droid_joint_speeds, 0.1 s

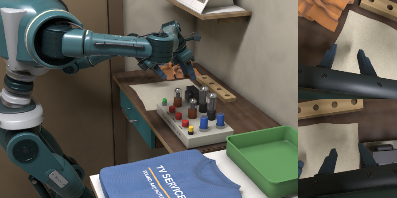R joints 83 27 -91 84 -116 74 -118, 594 -107 924, 41 0 -91, 0 -100 0, 50. L joints 31 9 -36 95 2 -84 38, 574 99 858, 63 3 -78, 3 -100 -2, 48. Torso joints 395. Base. Camera -286 -1537 1567, 40 82 -41, 90 -44 -1

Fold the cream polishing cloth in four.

[-0.04, -0.07, -0.01, -0.18, 0.00, -0.08, -0.10, 0.55, 0.07, -0.01, 0.02, -0.15, 0.09, 0.12, -0.10, 0.56, 0.000, 0.000, 0.000, 0.00]
